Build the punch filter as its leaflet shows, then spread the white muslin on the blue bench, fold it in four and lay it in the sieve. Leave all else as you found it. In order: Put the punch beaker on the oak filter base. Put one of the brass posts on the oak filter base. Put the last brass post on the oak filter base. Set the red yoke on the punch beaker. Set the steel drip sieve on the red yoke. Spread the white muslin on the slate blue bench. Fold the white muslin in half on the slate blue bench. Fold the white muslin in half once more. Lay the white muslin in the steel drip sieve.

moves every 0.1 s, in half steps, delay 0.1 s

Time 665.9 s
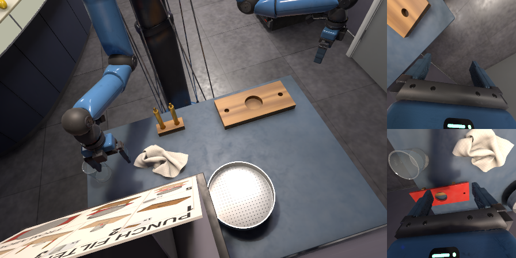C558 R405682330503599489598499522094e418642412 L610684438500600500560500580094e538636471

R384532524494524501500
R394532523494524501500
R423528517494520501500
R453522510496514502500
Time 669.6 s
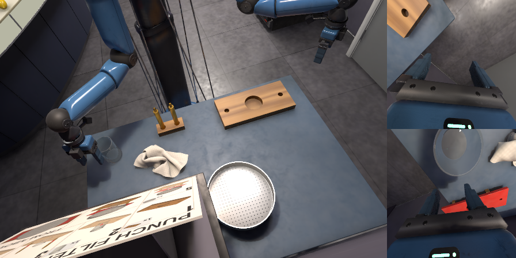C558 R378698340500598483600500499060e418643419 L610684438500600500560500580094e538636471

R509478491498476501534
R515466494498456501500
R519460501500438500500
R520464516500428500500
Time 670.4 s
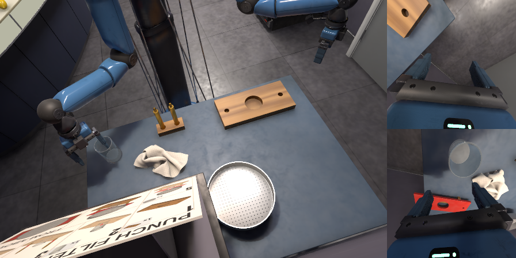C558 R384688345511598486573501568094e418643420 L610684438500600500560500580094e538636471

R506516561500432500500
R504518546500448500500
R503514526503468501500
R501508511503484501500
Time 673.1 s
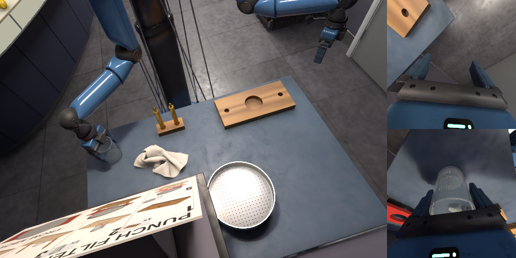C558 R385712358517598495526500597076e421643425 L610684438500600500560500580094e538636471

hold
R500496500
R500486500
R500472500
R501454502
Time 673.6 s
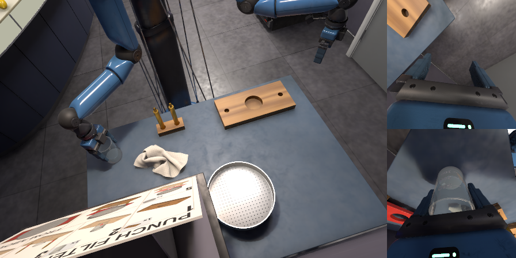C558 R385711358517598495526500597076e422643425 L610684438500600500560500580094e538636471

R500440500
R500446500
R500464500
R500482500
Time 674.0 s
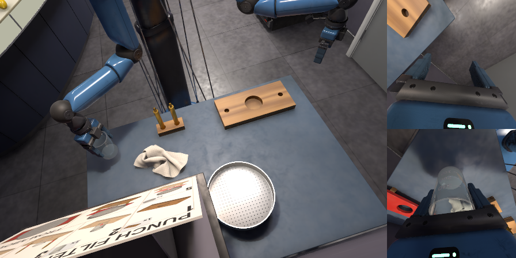C558 R385700358517598495526500597076e422643426 L610684438500600500560500580094e538636471

hold
hold
hold
R506482499500498500500
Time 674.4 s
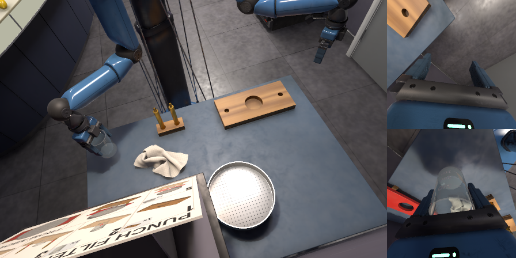C558 R385698358517598495526500597076e422643426 L610684438500600500560500580094e538636471

R517466493500496500500
R548454483500494500500
R580450475500490500500
R604458473500488500500
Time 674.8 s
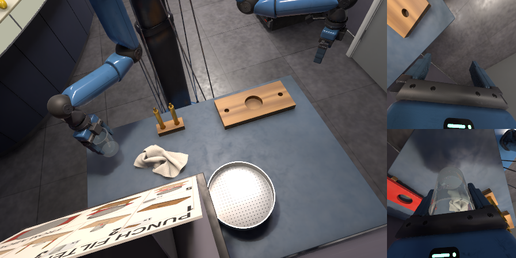C558 R393690355517599496522500598076e422643426 L610684438500600500560500580094e538636471

R617470477499490498500
R624478485499490498500
R625484491499488498500
R626490498499488498500
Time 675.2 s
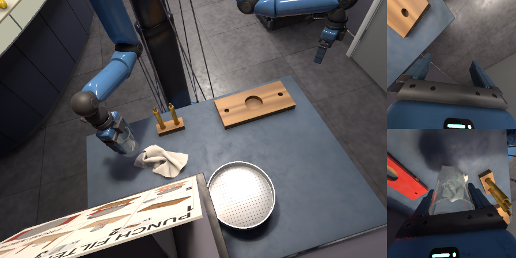C558 R418684351516599497514500599076e421643430 L610684438500600500560500580094e538636471

R627492504500488496500
R626496514500488496500
R627498520501490497500
R625500525501490497500
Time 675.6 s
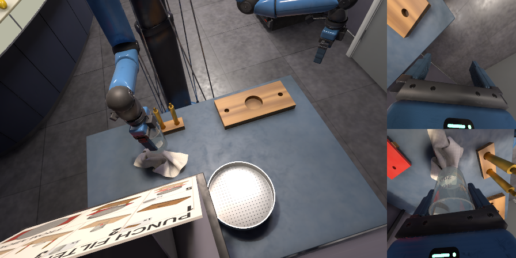C558 R446683353517599499505501600076e419642430 L610684438500600500560500580094e538636471

R624500531501490497500
R621502539501490497500
R620504544501490497500
R617506548501490497500
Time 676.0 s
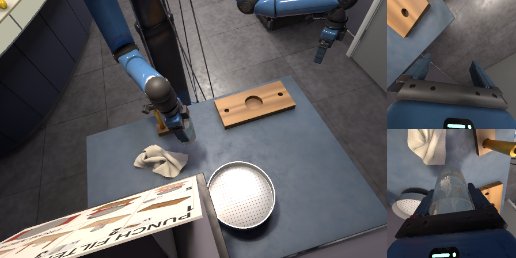C558 R472684360517598500497500600076e418643426 L610684438500600500560500580094e538636471

R615508554501490497500
R614508559501490497500
R611510563502490499500
R607512567502490499500
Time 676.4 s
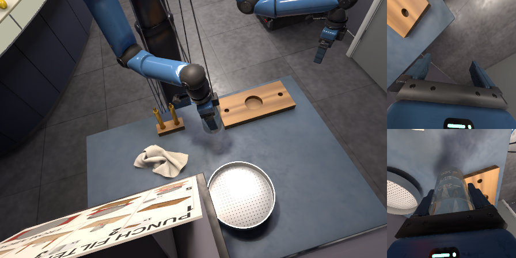C558 R497686372518598502490500599076e423643420 L610684438500600500560500580094e538636471

R603514572502490499500
R599516578502490499500
R597518579502490499500
R593522584502490499500
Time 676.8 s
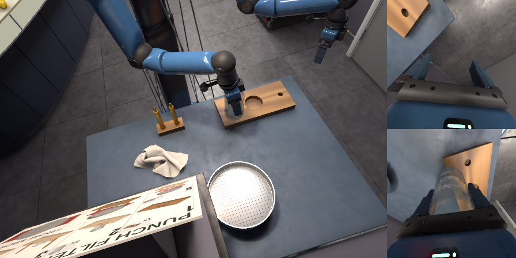C558 R520690388517598504483499598076e434641416 L610684438500600500560500580094e538636471

R587526585500490500500
R573532576499492498500
R557536563501492497500
R535532540
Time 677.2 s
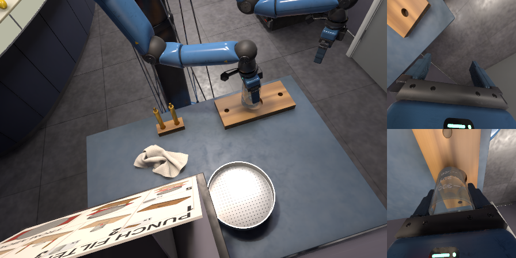C558 R536695404517598504477500597076e447638417 L610684438500600500560500580094e538636471

R515524519502498499500
R503514505
hold
R500498500
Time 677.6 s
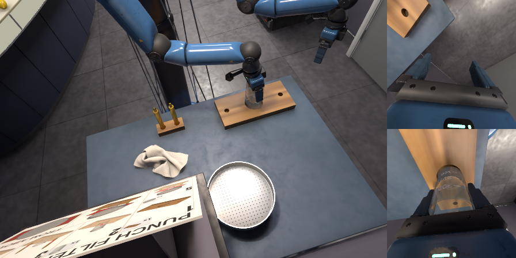C558 R540701410517598506474499597076e451637418 L610684438500600500560500580094e538636471

hold
hold
hold
hold
hold
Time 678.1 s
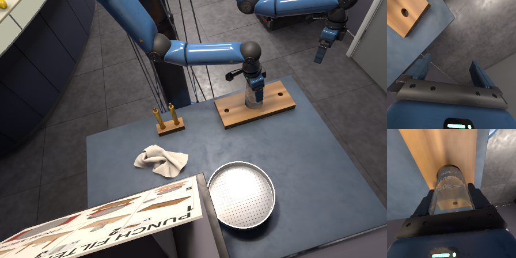C558 R541701410517598506474499597076e452637418 L610684438500600500560500580094e538636471

R501502497498500501500
R500506496
R501508497498500501500
R500510500
R500508500
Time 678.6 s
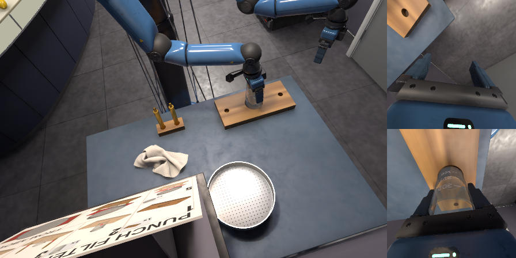C558 R541703409517598505474500597076e452637418 L610684438500600500560500580094e538636471

R500508500
R500510500
R498510501
R498508501
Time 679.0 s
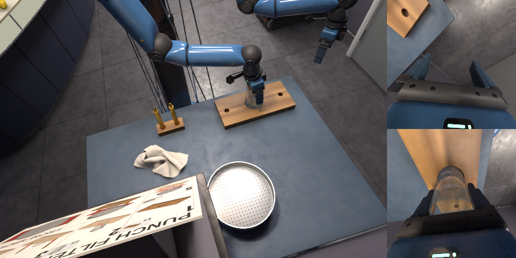C558 R541705409517599504474500597076e453636418 L610684438500600500560500580094e538636471

R500508500
R500510500
R500510500
R498510501
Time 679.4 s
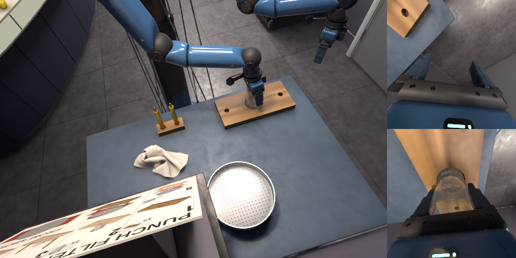C558 R541708409517599504474500597076e453636418 L610684438500600500560500580094e538636471

R500506500
hold
hold
R497502499500500500518
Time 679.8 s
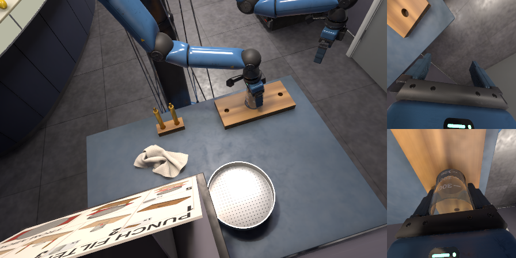C558 R541709409517598504474500597076e454636418 L610684438500600500560500580094e538636471

hold
hold
hold
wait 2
R500492500
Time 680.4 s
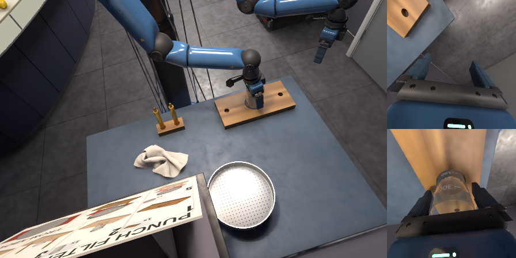C558 R541709409517599504474500597094e453636418 L610684438500600500560500580094e538636471

R501478502
R501456502
R500428500
R495420498500502500500
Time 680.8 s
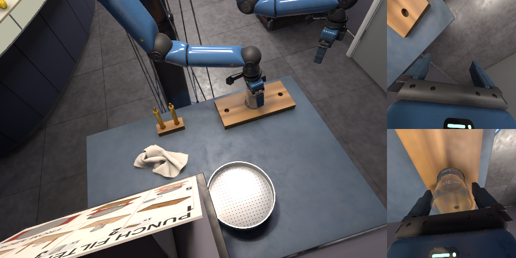C558 R541704409517598504474500597094e452637418 L610684438500600500560500580094e538636471

R480436493500510500500
R455456484500522500460
R421466472500532500460
R397470465501538502460
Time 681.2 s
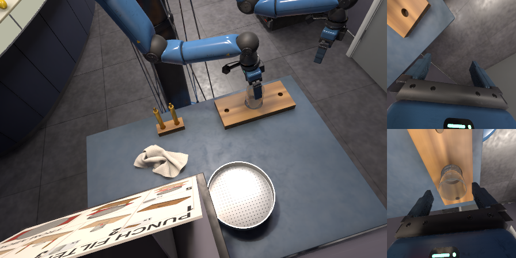C558 R536690407518598503482500598094e447639418 L610684438500600500560500580094e538636471

R382474464499540503500
R379476465499540503500
R378478468500540500460
R378480468500538500471
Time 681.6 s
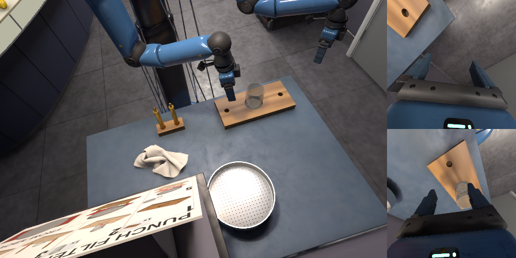C558 R512684399517598498511500599067e426643421 L610684438500600500560500580094e538636471

R377482471499538503500
R377484474499540503500
R376484476498540501500
R375486479500540500500
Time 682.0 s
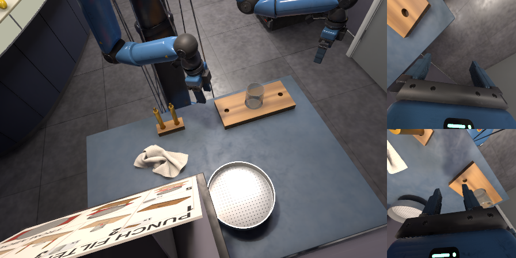C558 R485680393516598493540500592043e406641429 L610684438500600500560500580094e538636471

R380490483500538500500
R396494488498536501500
R428500493498528501500
R460504497498520501500
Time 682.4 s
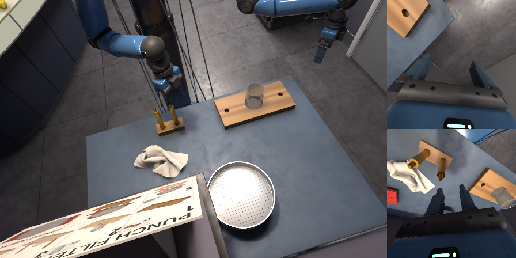C558 R460677389514598489564499577038e392635446 L610684438500600500560500580094e538636471

R483504498
hold
hold
hold
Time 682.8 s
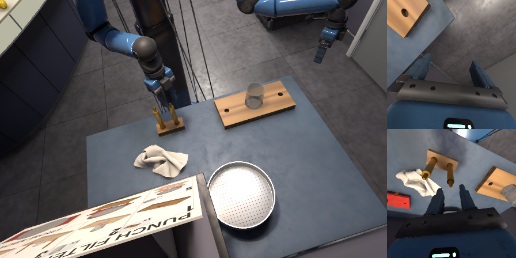C558 R455678389513598487570500571038e391633451 L610684438500600500560500580094e538636471

hold
R499516498501500502500
R498534496501502502500
R499550498
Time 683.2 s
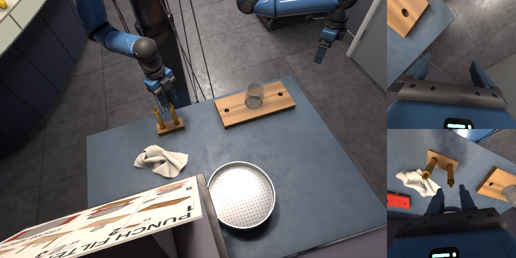C558 R455679389512598487570500571038e391633451 L610684438500600500560500580094e538636471

R500560500
R500562500
R498554501
R498540501
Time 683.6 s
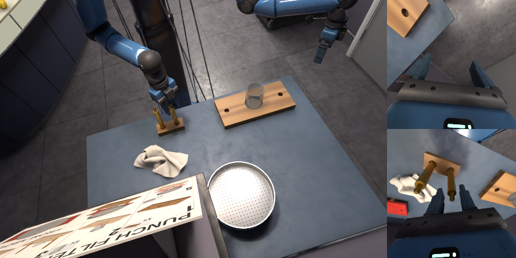C558 R455691388512599488571500571038e390633451 L610684438500600500560500580094e538636471

R500528500
R500514500
hold
hold
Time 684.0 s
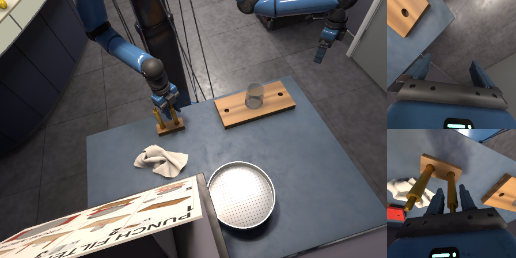C558 R455698388512598488571500571038e391633451 L610684438500600500560500580094e538636471

R500498500500500500471
hold
R500500500
hold
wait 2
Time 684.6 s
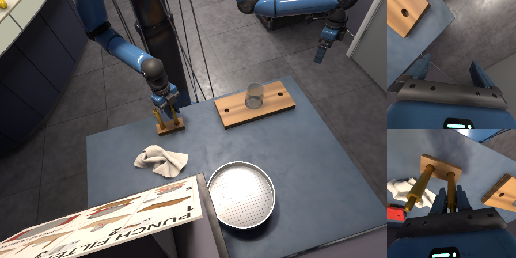C558 R455698389512599488571500571020e391633451 L610684438500600500560500580094e538636471

R500496500
R500486500
R500470500
R500450500
